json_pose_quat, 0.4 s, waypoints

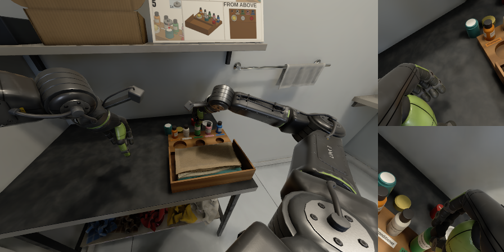R 493 -362 114, 19 -5 -98, 95 -24 19, 13, tips 15 32 124, 24 60 126, 6 61 125, -10 42 56, -22 42 51. L 439 -46 160, -16 -6 -99, -96 25 14, 46, tips 15 -16 124, 21 -77 125, 4 -78 125, -13 -78 122, -28 -80 109. Base. Head -33 35. Camera 95 -50 444, 68 -45 -58, -55 -84 0
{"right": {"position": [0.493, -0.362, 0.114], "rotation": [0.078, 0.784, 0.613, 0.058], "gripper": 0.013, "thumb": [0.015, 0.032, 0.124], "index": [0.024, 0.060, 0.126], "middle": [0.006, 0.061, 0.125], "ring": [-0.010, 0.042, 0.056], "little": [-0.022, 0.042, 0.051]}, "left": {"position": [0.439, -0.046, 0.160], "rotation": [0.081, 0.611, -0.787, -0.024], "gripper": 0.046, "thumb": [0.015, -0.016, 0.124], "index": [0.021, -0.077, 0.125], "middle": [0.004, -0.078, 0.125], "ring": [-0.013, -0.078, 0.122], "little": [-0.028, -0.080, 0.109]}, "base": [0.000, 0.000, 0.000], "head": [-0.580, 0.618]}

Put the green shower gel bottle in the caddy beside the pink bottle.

{"right": {"position": [0.493, -0.362, 0.108], "gripper": 0.000, "thumb": [0.016, 0.045, 0.120], "index": [0.023, 0.052, 0.123], "middle": [0.006, 0.054, 0.122], "ring": [-0.010, 0.042, 0.057], "little": [-0.021, 0.041, 0.051]}, "left": {"index": [0.021, -0.078, 0.125], "ring": [-0.013, -0.077, 0.122], "little": [-0.028, -0.079, 0.109]}, "head": [-0.578, 0.618]}
